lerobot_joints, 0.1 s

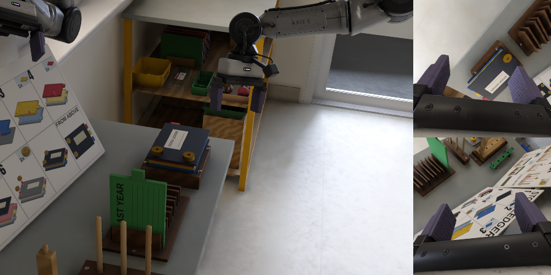R joints -4 7 4 134 32 -79 130, 434 -201 337, 71 42 -57, 68 -61 40, 94. L joints 41 61 -100 138 13 -76 -55, 267 239 193, 34 0 -94, 52 -83 18, 94. Torso joints 564. Base. Camera 1425 349 794, -85 -13 -51, -19 98 7
{"right_j1.pos": -4.3, "right_j2.pos": 7.0, "right_j3.pos": 3.6, "right_j4.pos": 134.4, "right_j5.pos": 32.1, "right_j6.pos": -78.9, "right_j7.pos": 129.9, "right_grip.pos": 100, "left_j1.pos": 40.7, "left_j2.pos": 60.8, "left_j3.pos": -99.7, "left_j4.pos": 137.6, "left_j5.pos": 12.8, "left_j6.pos": -76.0, "left_j7.pos": -54.8, "left_grip.pos": 100, "t1.pos": 564.1, "forward.pos": 0.0, "left.pos": 0.0, "turn_left.pos": 0.0}

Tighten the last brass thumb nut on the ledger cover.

{"done": true}
